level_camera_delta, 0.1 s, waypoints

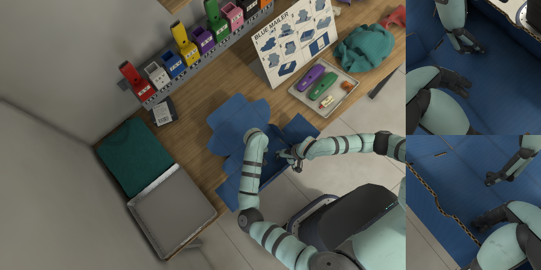R 125 1242 299, 4 94 -34, -76 25 60, 73, tips 13 -4 105, 18 83 106, 5 82 104. L -3 1197 315, -43 83 -35, -64 -56 -53, 74, tips 13 -1 105, 17 -91 103, 3 -84 105. Base. Camera 1268, -18 92 34, 98 19 0

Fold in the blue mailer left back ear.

R502509499497500498496t500502500i500500500m499497502 L480494485501475491490t500499500i501513503m500505500 B500500500
